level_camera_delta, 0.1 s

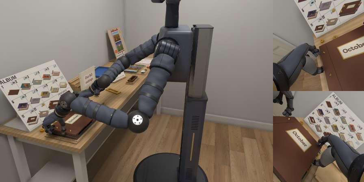R -331 585 1084, -24 97 0, -97 -24 -1, 57, tips 12 10 124, 24 82 125, 6 82 125, -10 40 66, -21 39 60. L -390 594 875, 2 100 9, 98 0 -20, 48, tips 14 -16 124, 23 -78 125, 6 -79 125, -10 -40 66, -21 -39 60. Base. Camera 1436, 0 40 92, 100 1 0

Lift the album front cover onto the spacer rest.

R499499496500500500499t503501500i500500500m500500500l500500499 L501499503500500500501t501500500i500500500m500500500r500500500l500500500 B500500500
